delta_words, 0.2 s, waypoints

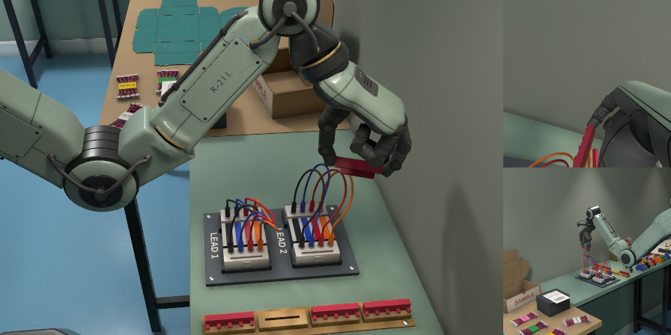R 161 447 555, -4 100 -2, 97 3 -25, 41, tips 20 16 146, 20 98 146, 8 55 76, -14 52 68. Base. Camera 633, 0 64 77, 100 -1 0

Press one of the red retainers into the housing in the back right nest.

R left 6 down 13 near 45 ccw 6 tipleft 1 close 15t503529493i503471494m500499501r500500500 B500500500
